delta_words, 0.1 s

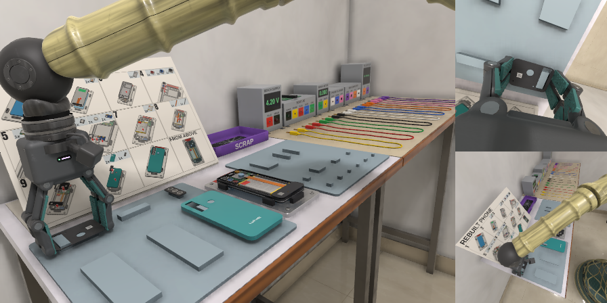R -250 235 426, 0 100 0, -70 0 -72, 74. Camera 1140, -2 29 96, 100 7 0

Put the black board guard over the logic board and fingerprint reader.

R right 1 up 9 away 1 close 5
